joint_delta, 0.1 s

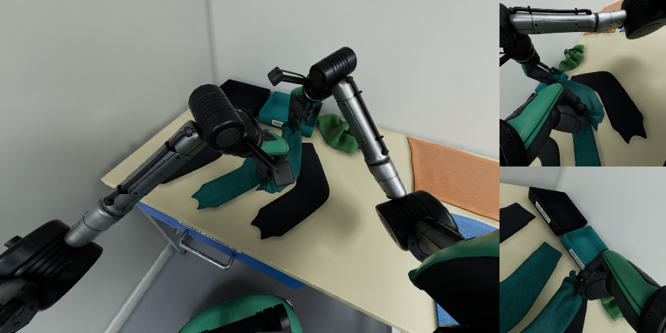R joints 42 35 -14 111 23 -100 34, 564 -281 924, 1 0 -100, 96 -27 1, 0, tips 16 36 125, 21 50 126, 4 47 125, -12 47 122, -27 49 110. L joints 59 8 -57 114 44 -89 15, 384 -141 925, 3 -2 -100, -43 90 -3, 0, tips 15 -37 124, 21 -50 126, 5 -48 126, -12 -47 122, -28 -49 110. Torso joints 205. Base. Head -15 40. Camera 156 -22 1248, 62 -20 -76, -26 -97 5

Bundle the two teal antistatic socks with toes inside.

R501499498499499500501500t505542476i497474487m501489493r500500500l500501500 L499503502501502501498500t506458476i497525487m500513492r500500500l500500500
